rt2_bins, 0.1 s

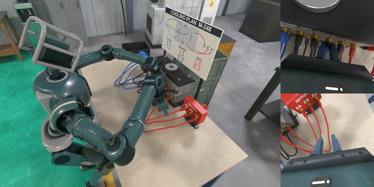R 474 -344 210, 36 -13 -92, -34 -94 0, 28. L 645 -57 143, 51 1 -86, 1 -100 -1, 16. Base. Camera 118 -764 808, 33 67 -67, 90 -44 1

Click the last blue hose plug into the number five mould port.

0 128 128 128 128 128 128 189 127 128 128 128 128 128 190 128 128 128
